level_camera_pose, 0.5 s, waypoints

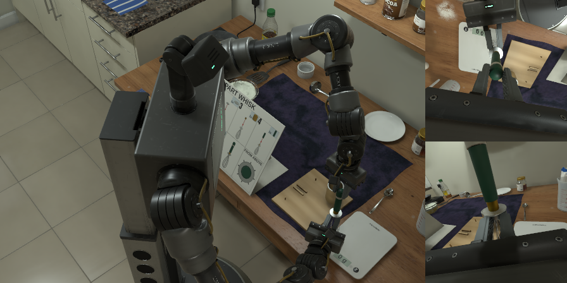R 336 1412 963, 47 2 88, 88 0 -47, 13. L 336 1293 965, -1 100 -3, -66 2 75, 24. Base. Camera 1570, -3 74 67, 100 4 0
R584853491547502588588500453013 L584823491499600497434502575024 B500500500

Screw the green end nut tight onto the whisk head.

R584853491547502588588501453000 L584824491499600496492504600035
